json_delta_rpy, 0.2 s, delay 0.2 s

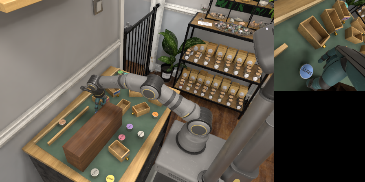R 592 16 70, 0 38 -92, -8 -92 -38, 32, tips 12 9 104, 12 70 105, 6 36 62. Base. Camera 97 646 939, 29 -68 -68, -89 -45 7

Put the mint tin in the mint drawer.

{"arm": {"position": {"x": 0.8, "y": 4.3, "z": 1.5}, "rotation": {"roll": -6.8, "pitch": -0.3, "yaw": 1.5}, "grip": 0.40}}
